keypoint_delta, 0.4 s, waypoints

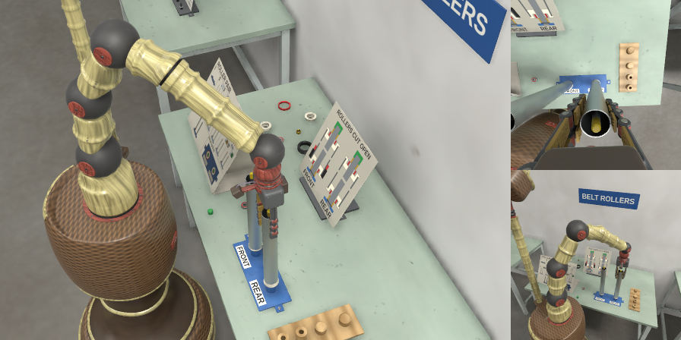R -1 1217 936, 1 100 0, 33 0 -94, 40. Base. Camera 1539, -2 73 68, 100 3 0

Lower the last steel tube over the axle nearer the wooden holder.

R498518501504501489496501512 B500500500
